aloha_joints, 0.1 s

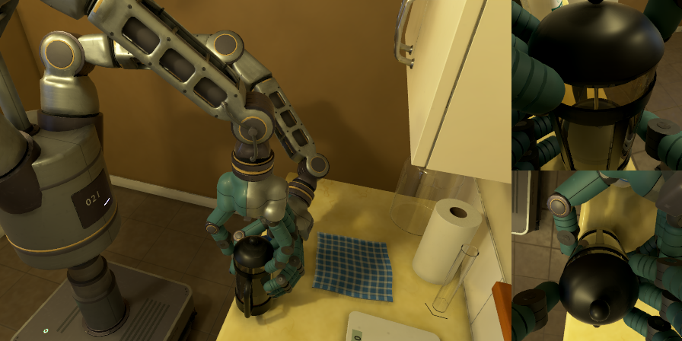R joints -17 45 -13 91 -15 48 8, 735 -113 209, 0 0 -100, 98 17 0, 91, tips 0 -58 232, 37 50 234, 0 61 234, -37 47 234. L joints 21 78 27 66 13 61 -30, 739 -98 93, -22 -86 -45, -97 25 0, 88, tips 0 58 232, 37 -56 235, 0 -58 234, -37 -57 235. Torso joints 260. Camera 915 -652 855, -25 77 -59, 95 31 1
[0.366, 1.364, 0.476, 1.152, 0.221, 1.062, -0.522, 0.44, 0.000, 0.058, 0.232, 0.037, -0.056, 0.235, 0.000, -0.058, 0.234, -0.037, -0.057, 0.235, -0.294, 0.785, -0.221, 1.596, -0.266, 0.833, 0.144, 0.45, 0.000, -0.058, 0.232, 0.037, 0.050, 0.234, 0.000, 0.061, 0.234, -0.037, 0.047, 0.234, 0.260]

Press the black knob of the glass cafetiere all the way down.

[0.366, 1.368, 0.475, 1.149, 0.220, 1.062, -0.523, 0.36, 0.000, 0.039, 0.229, 0.037, -0.046, 0.234, 0.000, -0.048, 0.234, -0.037, -0.046, 0.233, -0.297, 0.781, -0.222, 1.593, -0.268, 0.840, 0.145, 0.38, 0.000, -0.040, 0.228, 0.037, 0.038, 0.232, 0.000, 0.051, 0.233, -0.037, 0.037, 0.232, 0.260]
